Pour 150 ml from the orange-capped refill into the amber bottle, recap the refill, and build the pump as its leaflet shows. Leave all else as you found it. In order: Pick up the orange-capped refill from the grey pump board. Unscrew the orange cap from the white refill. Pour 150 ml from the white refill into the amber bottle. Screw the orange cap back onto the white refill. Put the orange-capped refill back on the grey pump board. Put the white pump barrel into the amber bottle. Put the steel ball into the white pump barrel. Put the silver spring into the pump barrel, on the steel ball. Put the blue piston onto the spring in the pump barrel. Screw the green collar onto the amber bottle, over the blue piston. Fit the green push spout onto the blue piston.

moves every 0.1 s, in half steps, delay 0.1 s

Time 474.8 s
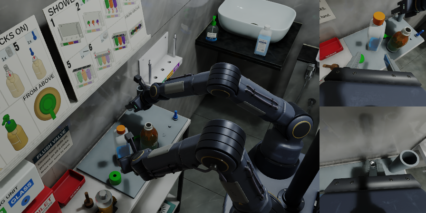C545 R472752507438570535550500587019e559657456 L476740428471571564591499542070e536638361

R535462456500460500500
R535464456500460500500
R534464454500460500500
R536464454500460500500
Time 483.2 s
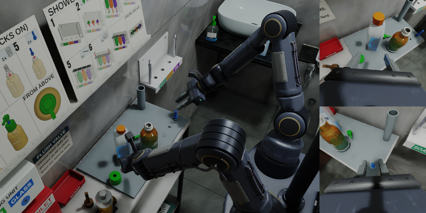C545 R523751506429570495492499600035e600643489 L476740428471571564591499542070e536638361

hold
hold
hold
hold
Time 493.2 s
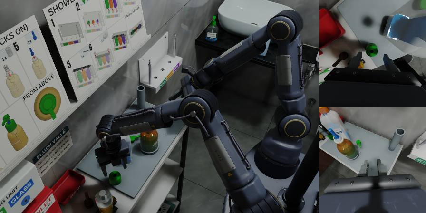C545 R515739498430571493490500600025e603638480 L462756425500600500590500544065e530661411

L498538499
L498542499
L497536497
L499528496
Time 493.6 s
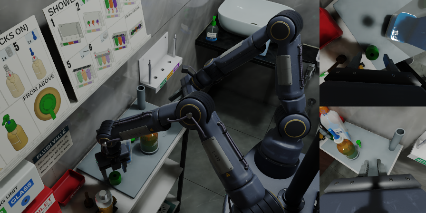C545 R515739498430571493490500600025e603638480 L462764425500600501590500544065e527664412

L502520499
L502516499
hold
hold
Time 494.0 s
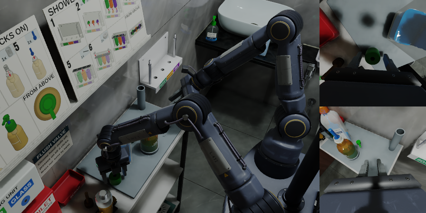C545 R515739498430571493490500600025e603638480 L462768425500600501590500544065e526666413

hold
L502498499500500500497
hold
hold
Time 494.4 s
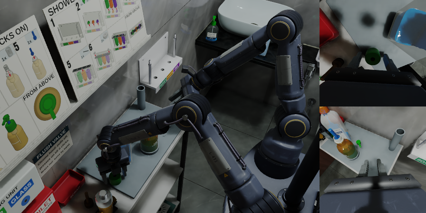C545 R515739498430571493490500600025e603638480 L462768425500600501590500544065e526666413

L501500498500500500497
hold
L501500498500500500497
hold
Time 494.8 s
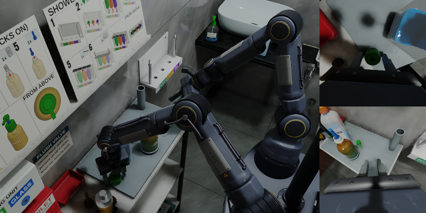C545 R515739498430571493490500600025e603638480 L462769425500600500590500544056e526666413

L502498499500500500497
hold
L499498498500500500497
hold
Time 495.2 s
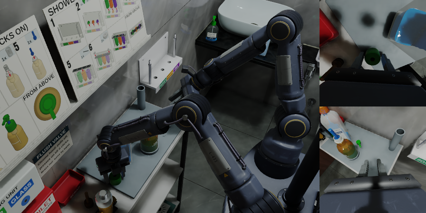C545 R515739498430571493490500600025e603638480 L462768425500600500590500544050e526666413

L501498498500500500497
hold
L502498499501500502497
hold
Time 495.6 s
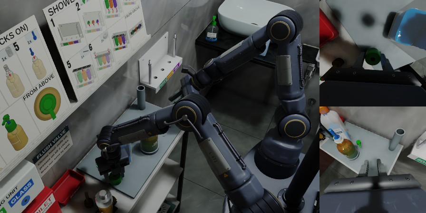C545 R515739498430571493490500600025e603638480 L462768425500600500590500544044e526666413

L502498499500500500497
hold
L501500498500500500497
hold
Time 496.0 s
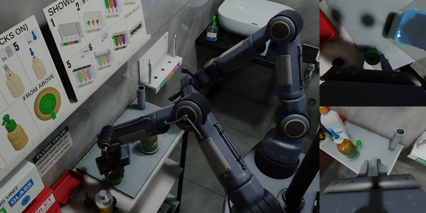C545 R515739498430571493490500600025e603638480 L462768425500600500590500544044e526666413

L501500498502500499497
hold
L501500498500500500500
hold
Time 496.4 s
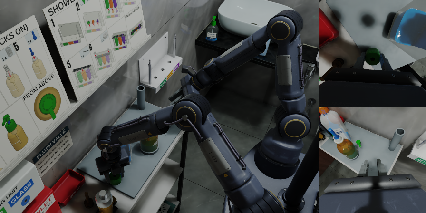C545 R515739498430571493490500600025e603638481 L462768425500600501590500544044e526666412

R498502494498496501540 L501490498
R495506489497490503540 L501472498
R486510481496480507540 L505452503
R480514475495470510540e457520517 L516440510
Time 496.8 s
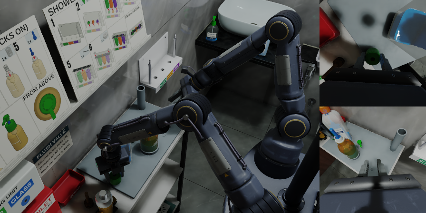C545 R514740497429570489486501599025e600639482 L461765425500600501590500544044e527663412

R476518470493464511540 L534432517500504500500
R477522465493462511540 L553428524500506500500
R477522465491462513535 L568428530500506500500
R477520467491462513500 L573428532500508500500
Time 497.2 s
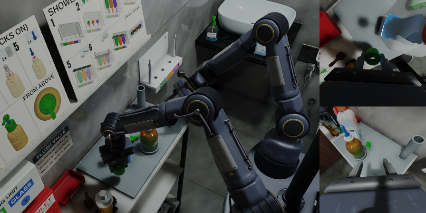C545 R509745491430563468461504592075e590645487 L469751429499600501591500542044e538654410

R477520467491462511500 L569428535500508500500
R479520465493462511500 L566426538500508500500
R479520467493462512500 L560430547499508498500
R480518468491462513500 L554432555499508498500
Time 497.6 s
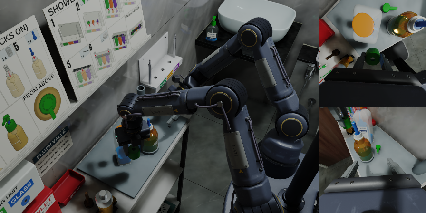C545 R504749484436555446438505578088e580654493 L483737436499600501593500537044e551647408

R480520468491462511500 L543438564499508498500
R480520468493462511500 L529448567500506500500
R481520470493464511500 L518462559500506500500
R483518472493466511500 L511476543
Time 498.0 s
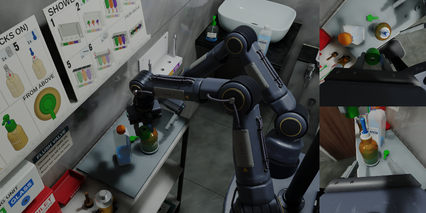C545 R500753478450547427419503558088e571666497 L491725450500600501595500532044e556647410

R487514477493472511500 L505488524
R490510482496480507500
R495504489497488505500 L502498499
hold
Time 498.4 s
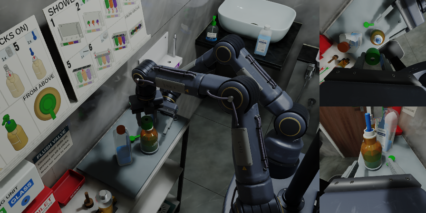C545 R497756474462541417409500542088e566673498 L491723455500600501595500531044e556648411

hold
R501498498
hold
hold
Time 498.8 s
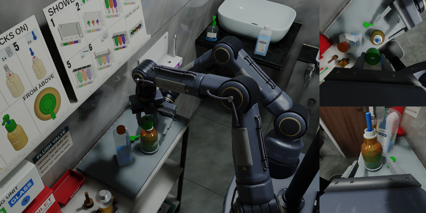C545 R497756474462540417409500541088e565674498 L492723455500600501595500531044e556648411

hold
hold
R499498498
hold
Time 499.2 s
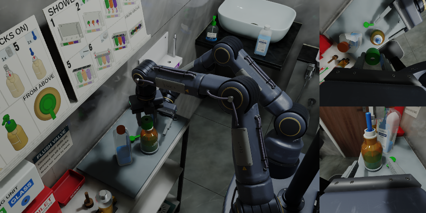C545 R497756474462540417409500541088e565674498 L491723455500600501595500531044e556648411

hold
hold
R498502488498500501500 L503500518
R494506481494500502500 L505500538500502500500
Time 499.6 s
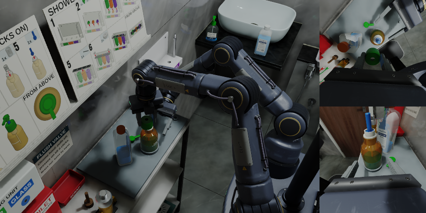C545 R497756473462540417409500541088e565674498 L492723456500600501595500531044e555648412

R489510472489500505500 L506506548
R489510470487500506500 L506514542
R488510466487500506500 L505524524
R488510466487500506500 L504530507500500500500
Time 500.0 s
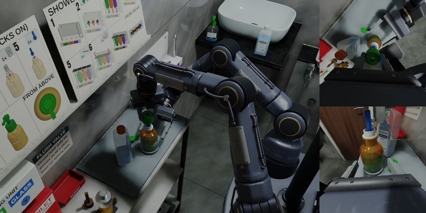C545 R495758468461533414409500541088e563679499 L493725464500600500595500530044e554653417

R486510467487502506500e481532499 L501534498
R488510468487500506500 L501532498
R490508474489500505500 L501526498
R495506483493500504500 L499518498
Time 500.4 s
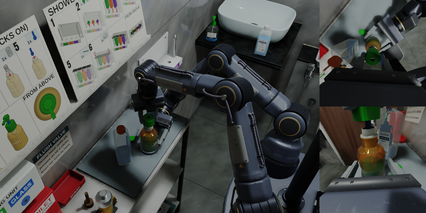C545 R492761462460523411409500541088e560685499 L493732464500600500595500530044e554654418

R499502490 L501510498
hold
hold
hold
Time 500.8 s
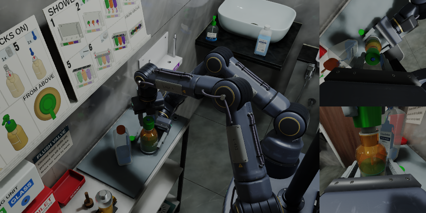C545 R491762461459521411409500541088e559686499 L493734464500600500595500530044e554655419

R501498498 L501506498
R501498498500500500497 L501512498
L501518498
L499518498
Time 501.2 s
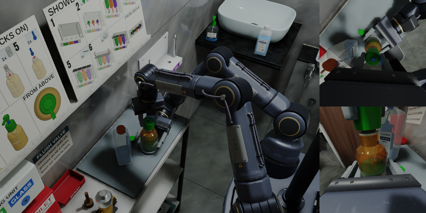C545 R491762460459521411409500541088e559686499 L493736464500600500595500530044e553655419

L501518498
L501518498
R499500498500500500497
hold
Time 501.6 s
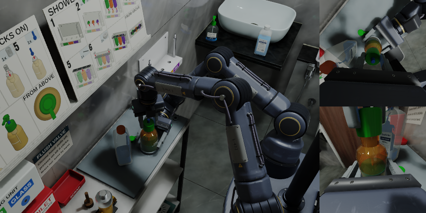C545 R491761460459521411409500541082e559686499 L493737464500600501595499530044e553655419

R500498500500500500497 L501518498
hold
R500498500500500500497
hold
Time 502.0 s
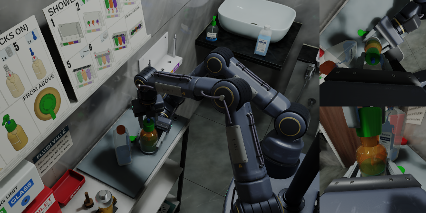C545 R491761460459521411409500541076e559686499 L493737464500600501595499530044e553655419

R501500498500500500497
R501498498
R499498498500500500497
hold
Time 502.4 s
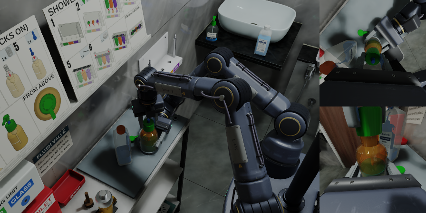C545 R491762460459521411409500541071e559686499 L493737464501600501595499530044e553656419

R500498500500500500497
L502516499496498501500
L504516501495498504500
L504520501
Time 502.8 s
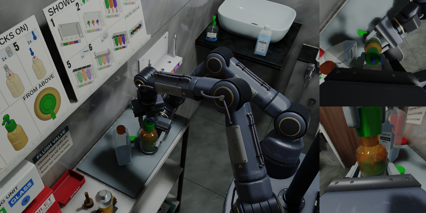C545 R491762460459520411409500541071e559686500 L493737464500600501595499530044e553656420

L504526501
L504532499
L504534501
L504534501e503518516
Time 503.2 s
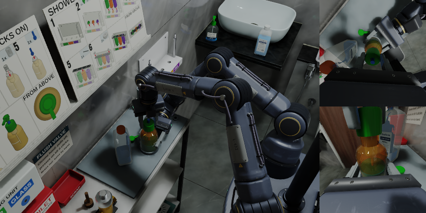C545 R491762460459521411409500541071e559686500 L493738464499600500595501531045e553656420

Le505516515
hold
hold
L501508498500500500500
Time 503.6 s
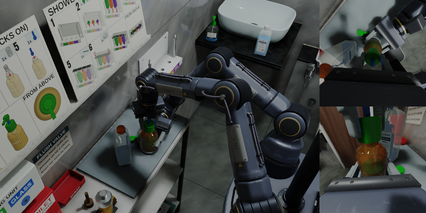C545 R491762460459521411409500542071e559686499 L493740465500600500595501531044e554657421

L501502498
L501498498
L501492498500502500500
hold
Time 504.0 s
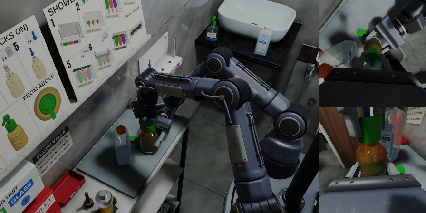C545 R491762460459521411409500541071e560686499 L493740465500600500595500531044e554657421

hold
hold
hold
hold
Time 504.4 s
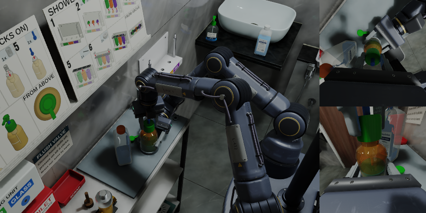C545 R491762460459521411409500541071e559686499 L493739465500600500595500530044e554657421

hold
hold
hold
L501500498
